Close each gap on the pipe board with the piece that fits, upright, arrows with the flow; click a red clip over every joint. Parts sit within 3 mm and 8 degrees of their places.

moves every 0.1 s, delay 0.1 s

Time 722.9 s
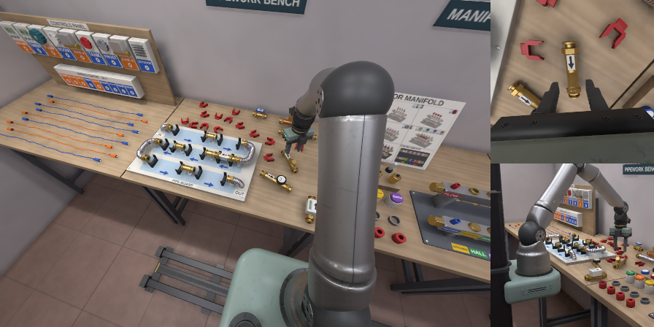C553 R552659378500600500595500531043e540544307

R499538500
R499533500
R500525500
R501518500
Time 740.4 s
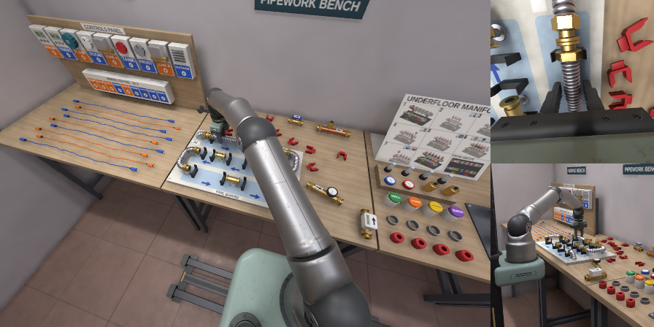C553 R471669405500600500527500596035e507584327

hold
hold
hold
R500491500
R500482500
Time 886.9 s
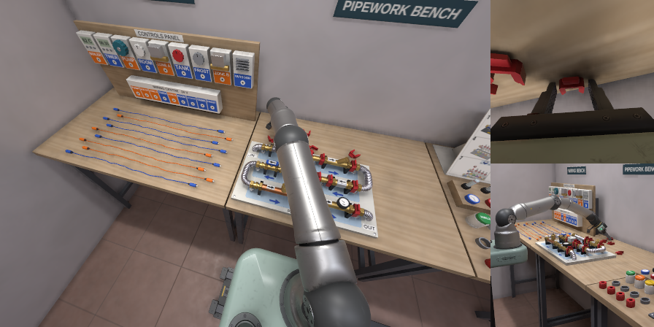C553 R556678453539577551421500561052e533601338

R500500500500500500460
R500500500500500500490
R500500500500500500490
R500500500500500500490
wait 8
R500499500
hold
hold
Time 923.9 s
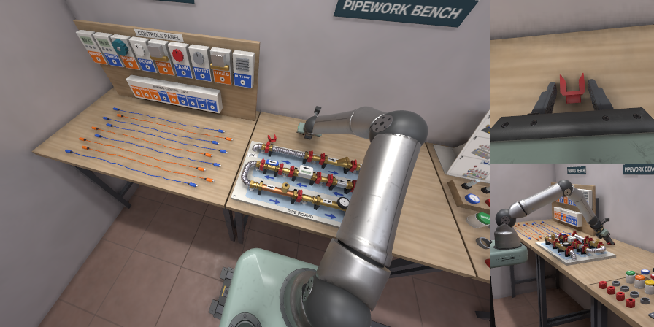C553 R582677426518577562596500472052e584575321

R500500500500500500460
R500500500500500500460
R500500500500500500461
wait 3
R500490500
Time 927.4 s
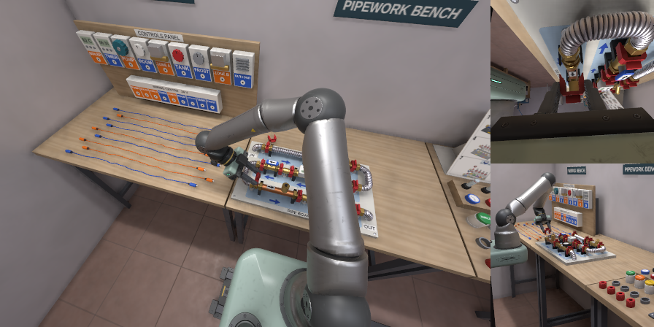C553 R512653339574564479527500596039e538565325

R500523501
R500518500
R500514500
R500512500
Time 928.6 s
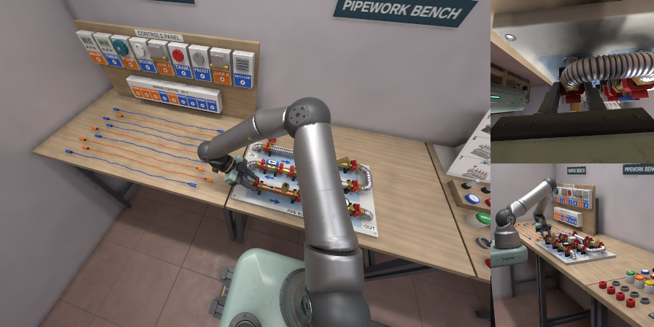C553 R512665339575563479527500596039e536573329

hold
R501500500500500501510
R501500500500500501509
hold
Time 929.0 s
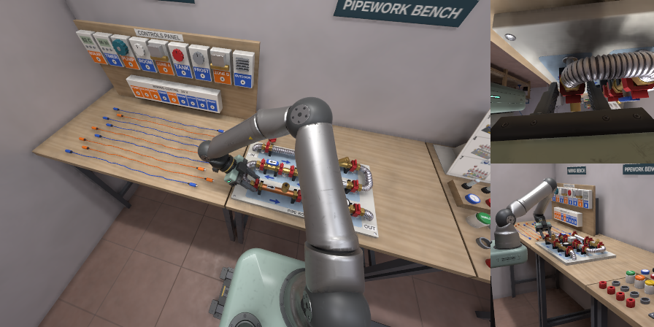C553 R512665339574563479528500596049e536573329

hold
hold
hold
R500492500
R500483500
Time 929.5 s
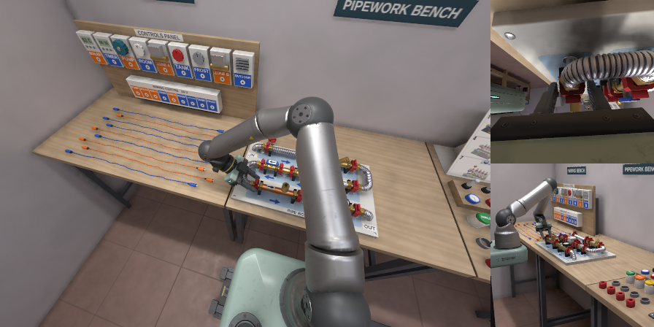C553 R512665339574564479527500596048e537572329

R501475501501500500500
R502470505502501501504
R505468516506507506500
R509471528511513511500
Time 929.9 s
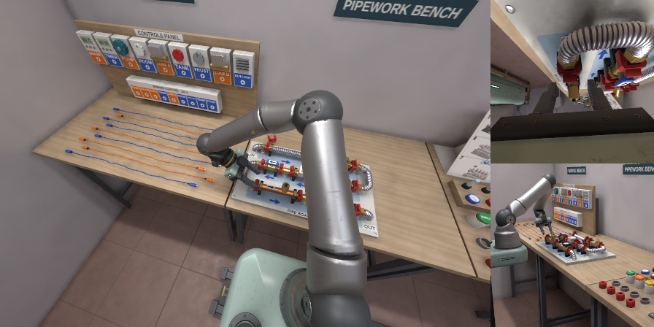C553 R512654340573565480528499596052e539565325

R514479541515517514500
R516488549518520516500e533490491
R518496555518521517500
R519502557518520516500
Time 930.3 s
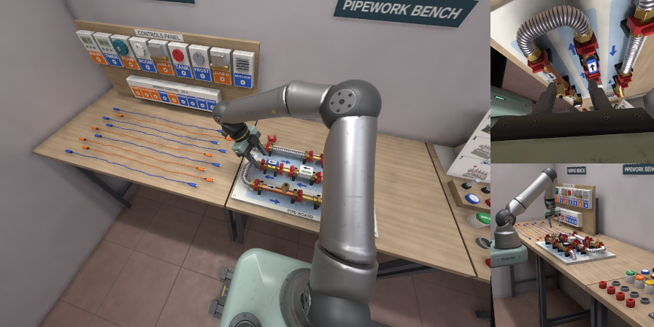C553 R518645357553583480552487584052e552557319

R518509558517519515500
R518513558517518515500
R519518558518518515500
R518521557518519516500
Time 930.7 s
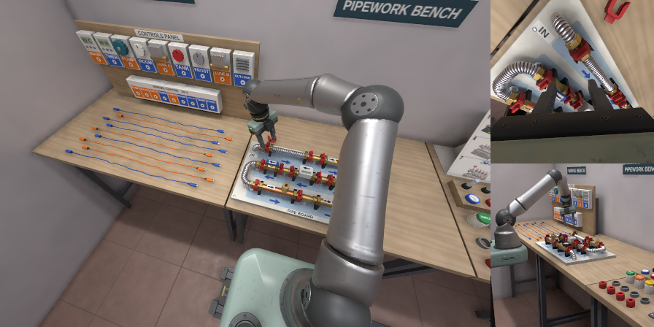C553 R526647383526596491578484560052e562561320

R517526555518520517500
R516528551519520517500
R512525539516517514500
R507520525512512510500
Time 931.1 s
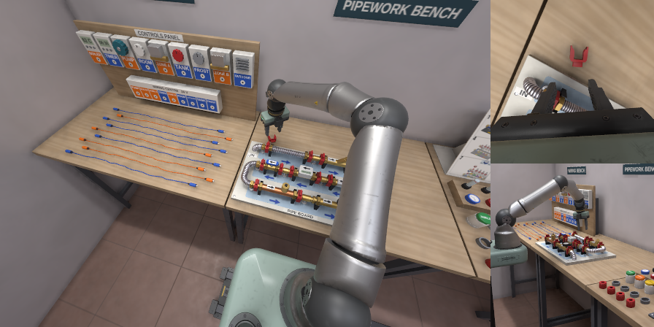C553 R533658407503599514595493530052e572570323

R502513512507507506500
hold
hold
hold
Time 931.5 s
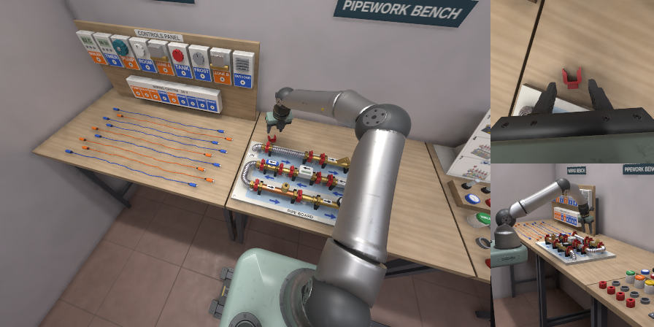C553 R536663414495597525598500518052e575573324

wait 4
R500501500
hold
hold
hold
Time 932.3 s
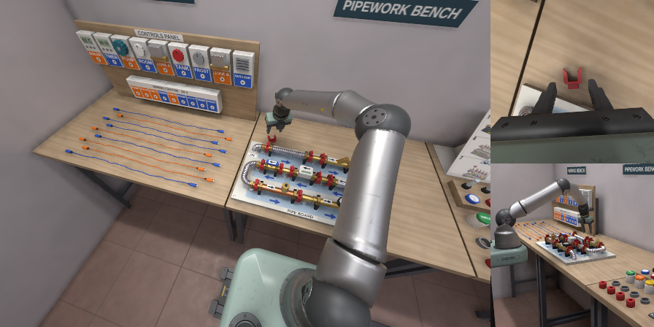C553 R535663414495597525598500518052e575573324

R499513502
R499526503
R499529504
R500524503
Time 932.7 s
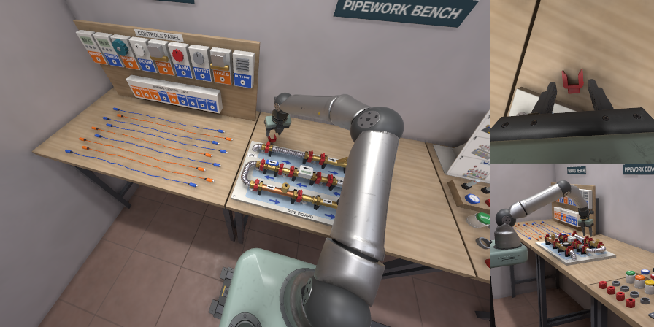C553 R535671415495597525598500518052e575576325

R499519502
R499514502
R500506501
R501502500
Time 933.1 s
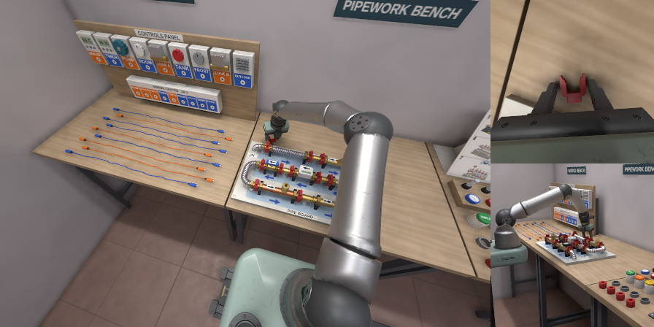C553 R535678416495597525598500518052e574581328

hold
R500500500
R500500500500499500460
R500500500500499500460
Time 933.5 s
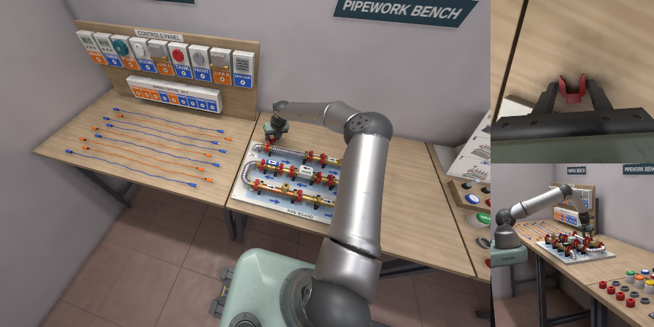C553 R535678416495597525598500518052e574582328

R500500500500500500460
R500500500500501500490
R500500500500500500490
R500500500500500500490
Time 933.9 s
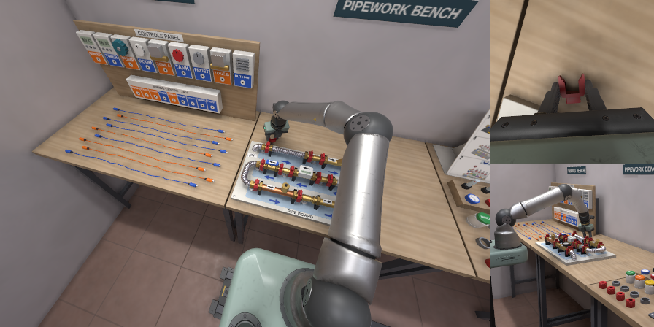C553 R535678416495597525598500519039e574582328

hold
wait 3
R500493501
R500487504500499500500
R502488514500498500500
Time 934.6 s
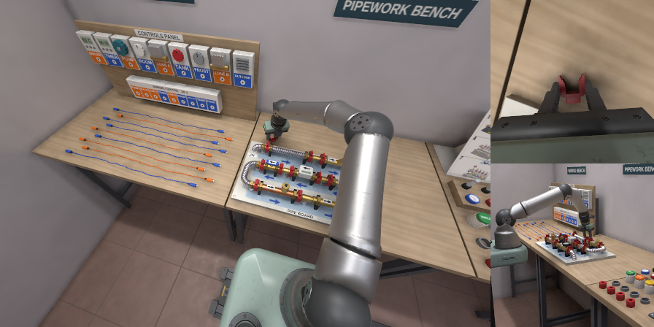C553 R535676416495597525598500519039e574581328

R503495524500496500500
R503503527500496500500
R503507523500496500500
R502509513
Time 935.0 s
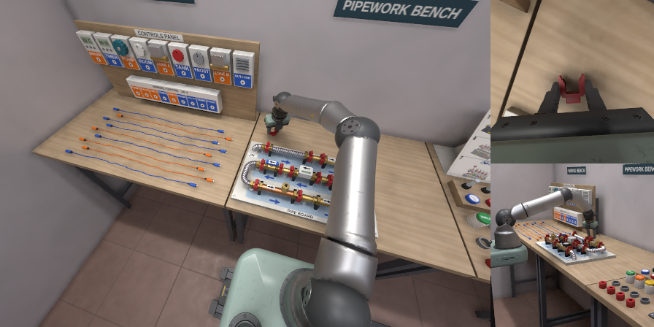C553 R536675426494597524597500524039e572588331

R500508504
R499505501
R500504500
hold
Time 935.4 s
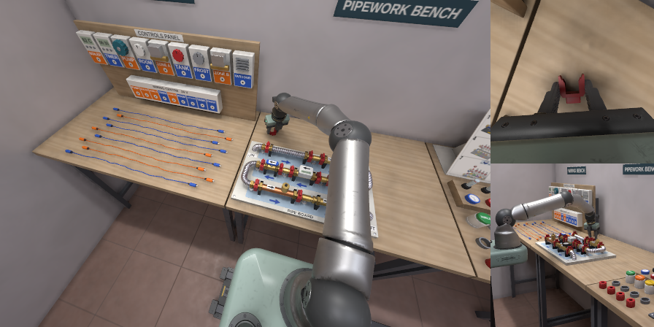C553 R536678428493597524597500525039e570593333

hold
hold
R500501500500500500513
hold
hold
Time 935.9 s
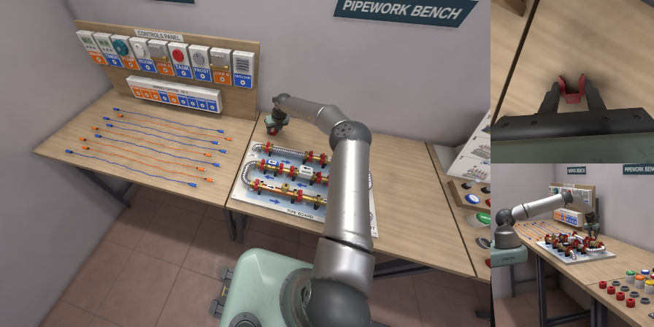C553 R536678428493597525597500525039e570593333

hold
hold
hold
R500494500508500501500
R500490501516500503500
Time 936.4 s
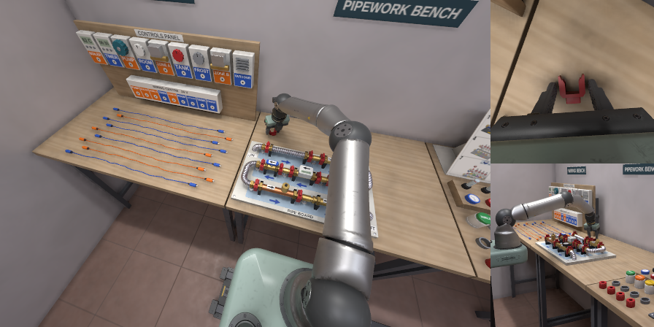C553 R536678428493596526597500525052e570593333

R501489500521500505500
R500492501523500506500
R499494499519500506500
R499496499514500505500e479473495
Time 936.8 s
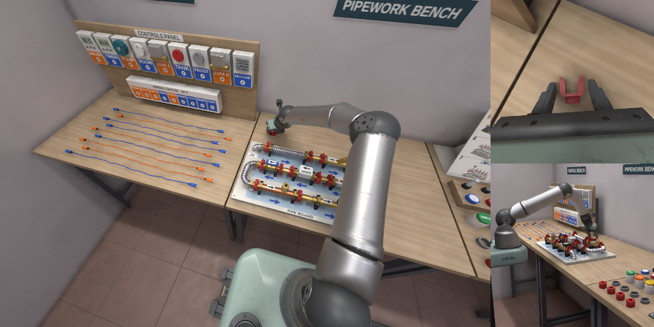C553 R537674428487583555597499525052e576580327

R499498501510500503500e475480498
R498499500505500502500e483489500
R500501499502500501500e499498500
R501500500502500500500e513505499
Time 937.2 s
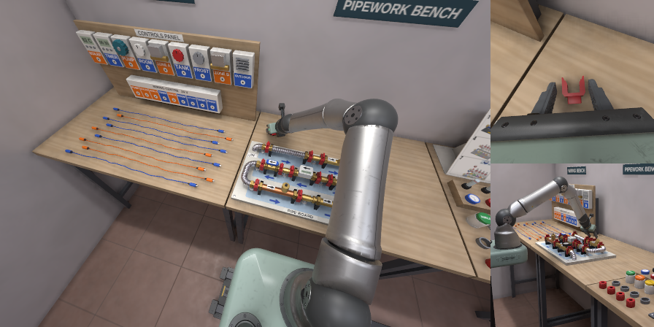C553 R536674428483575564597500525052e568571325

R500502499503500501500e524513498
R500500500504500501500e529517497
R500499501504500501500e520512498
Re507504499
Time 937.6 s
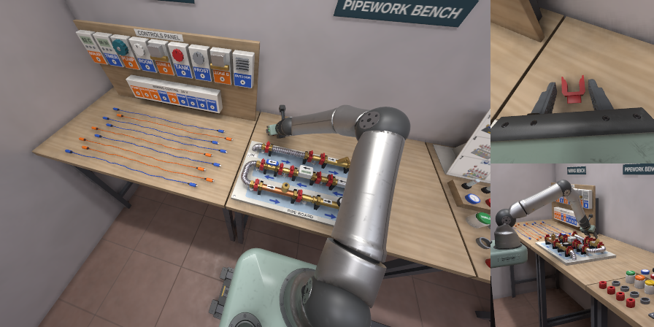C553 R536674428482571568597500525052e577575324

R499499501
hold
R501500500
R500504500
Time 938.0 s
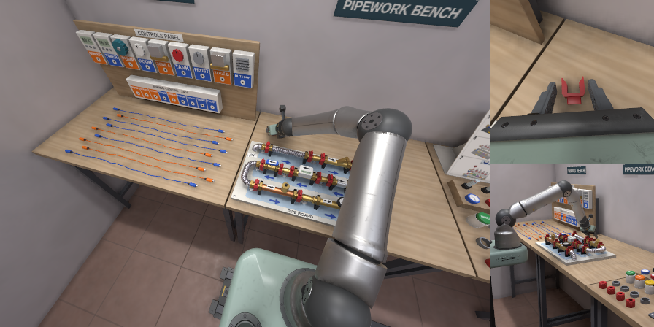C553 R536673428482570569597500525052e578576324

R500508500500501500500
R500508500
R501506500
R500503500
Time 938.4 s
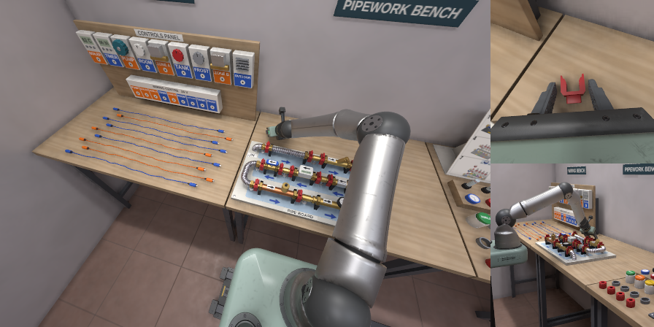C553 R536676428483570569597500525052e580579325

hold
hold
R500500500500500500460
R500500500500500500460
R500500500500500500460
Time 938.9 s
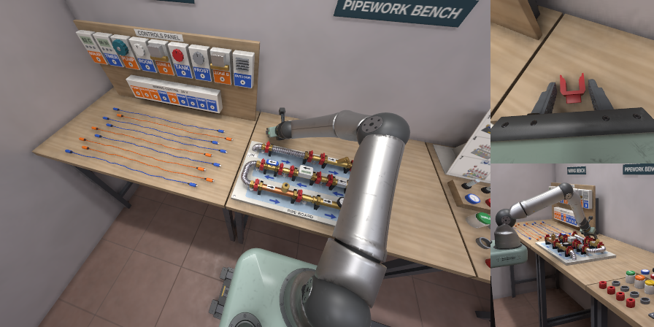C553 R536677428483570569597500525046e580580325

R500500500500500500490
R500500500500500500490
R500500500500500500490
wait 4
R500491500
R500482499
R501476494498499498500
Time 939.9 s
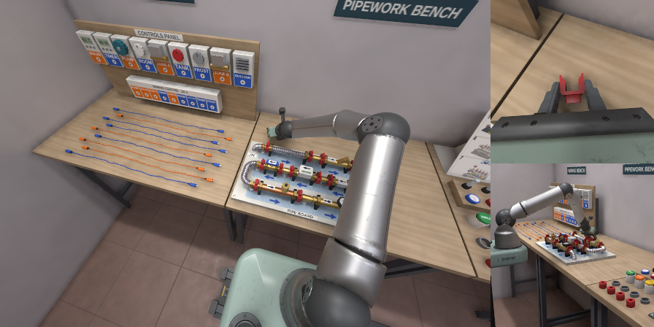C553 R536675428483570569597500524039e580578324

R503475490496498497500e470460490
R503479489496498497500e475467490
R504486490497498497500
R503489489496497496500
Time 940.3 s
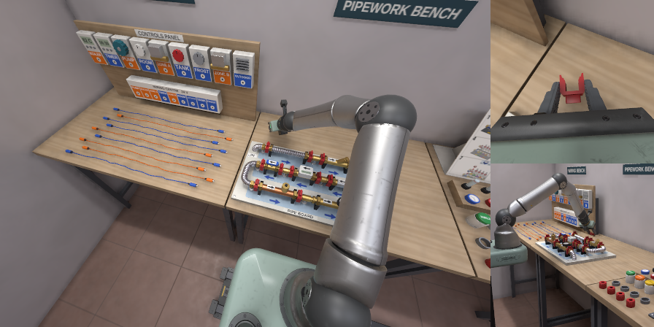C553 R537665425484574566596498527039e570564320

R504488484494496494500e522496488
R508485474489493490500e529496484
R509480463485490486500
R512478451482488484500
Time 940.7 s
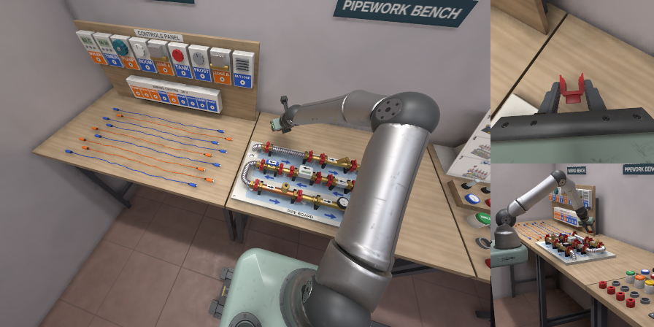C553 R540659417488581557594491534039e577561315

R515479444481487483500
R517482440481487482500
R517486438481487482500
R518489437481488483500
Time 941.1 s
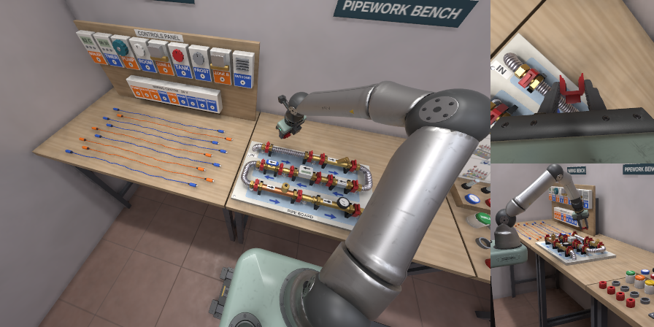C553 R546650393502595532581480555039e582551304

R518491437482488483500
R518494437482488483500
R518497437482489482500
R519500437481488482500
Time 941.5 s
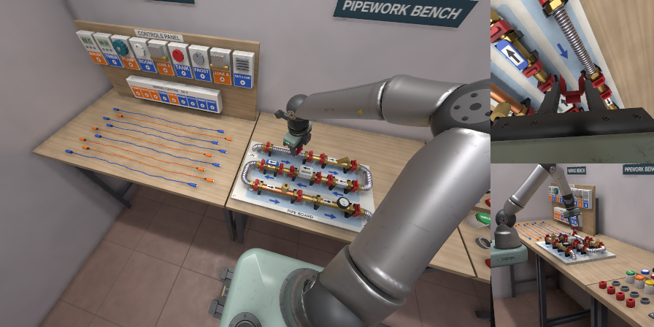C553 R554646365523597508563479574039e579542294

R519503437480487481500
R518509439480487480500
R517513444480486480500e491505513
R513514457482488483500e495512521
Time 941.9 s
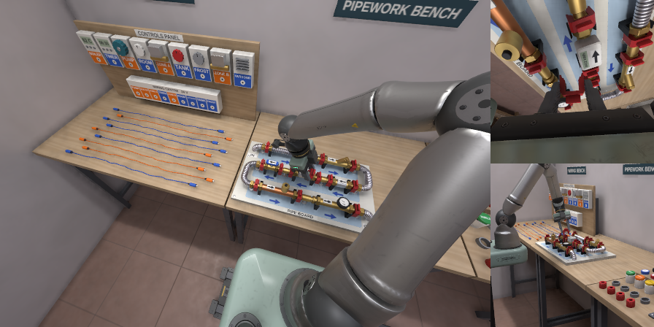C553 R561648337550586488542488590039e572537290

R509513472487491486500e496515524
R504508487493495492500e497510516
hold
hold
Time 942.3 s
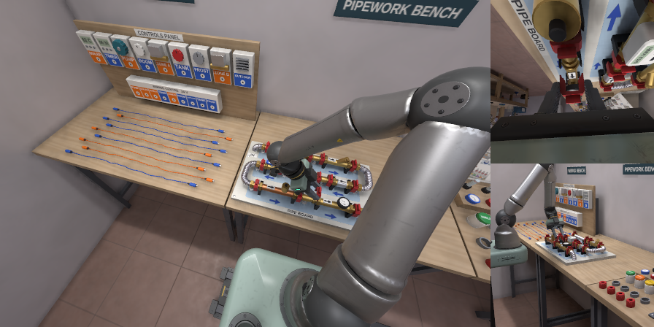C553 R566653324568571481528500596039e570541298

hold
R500500500
R500502500
R500513500
R500523500
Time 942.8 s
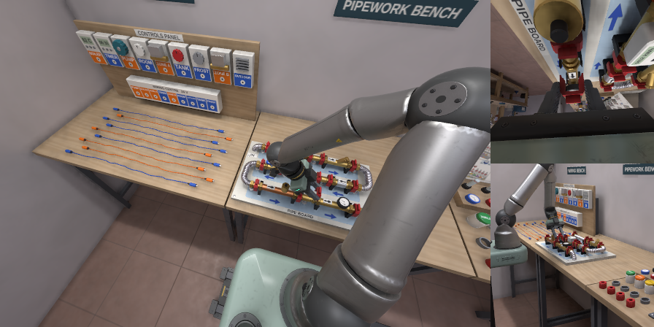C553 R566653324568571480528500596039e570542299

R500523500
R500519500
R500514500
R500511500
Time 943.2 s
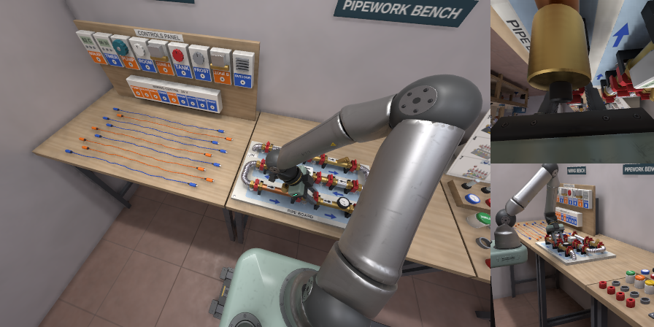C553 R566662324568571480528500596039e571548306

R500511500
R500513500
R500513500
R500512500
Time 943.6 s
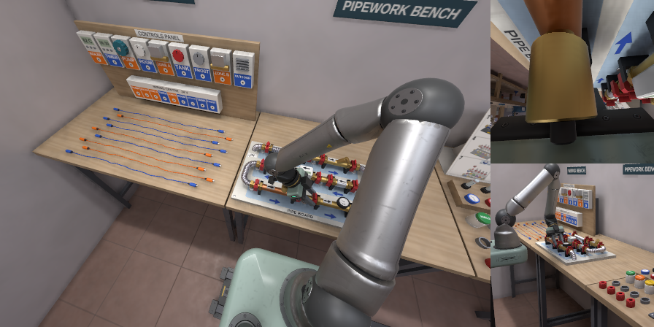C553 R566665324569569480528500596039e571551310

R500507500
R500501500e507498495
R500500500e506498496
Re503498497
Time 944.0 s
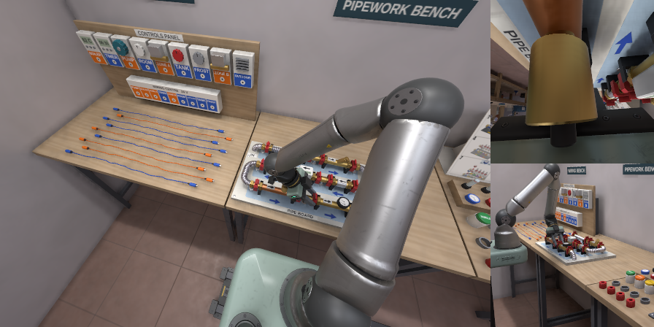C553 R566665324569570480528500596039e571551309

hold
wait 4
R501499501
hold
hold
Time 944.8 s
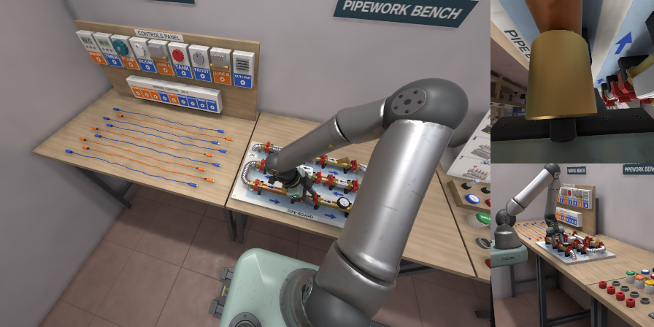C553 R566665324568570480528500596039e572550308

R500500500500500500500
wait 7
R500500500500500500510
R500500500500500500509
hold
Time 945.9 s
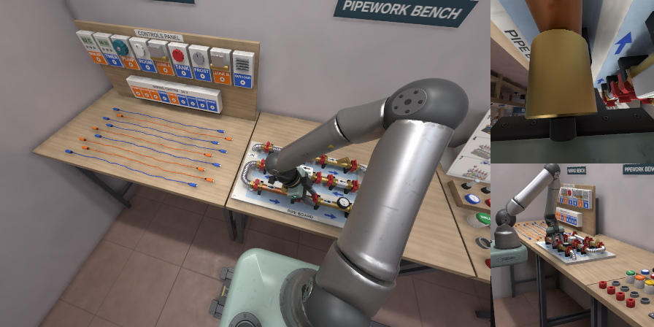C553 R566665324568570480528500596047e572550308

hold
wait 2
R500492500
R501482501
R501471500
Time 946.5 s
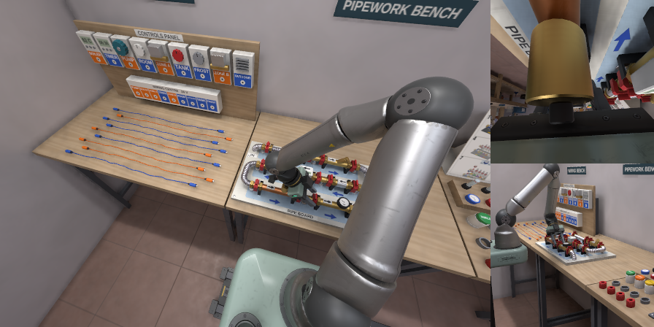C553 R566662324568571480528500596048e571549307

R500464500
R500458499
R500456500e492473462
R500461500e492479467
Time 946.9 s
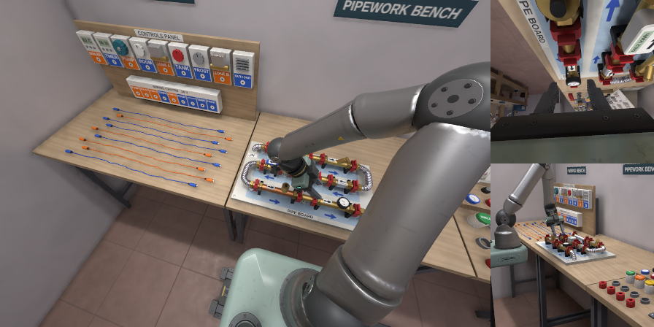C553 R566645324568571481528500596048e568538294

R500469500e491483473
R500478500
R500487500
R500495501
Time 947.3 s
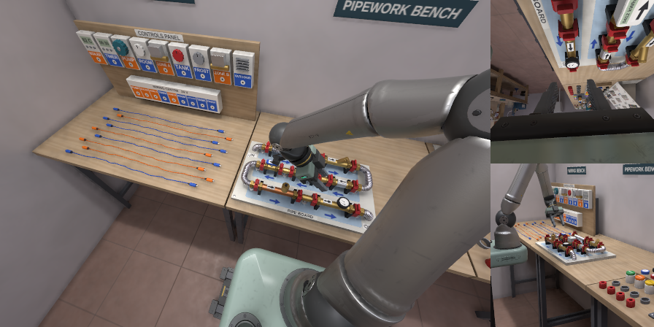C553 R566633324568571481528500596048e565530282

hold
R501500500
hold
hold
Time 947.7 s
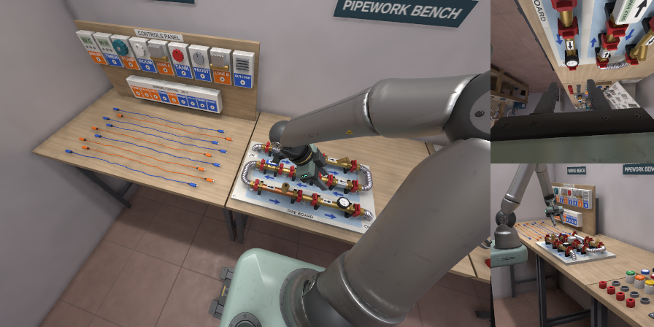C553 R566632324568571480528500596048e564529281

hold
hold
hold
hold
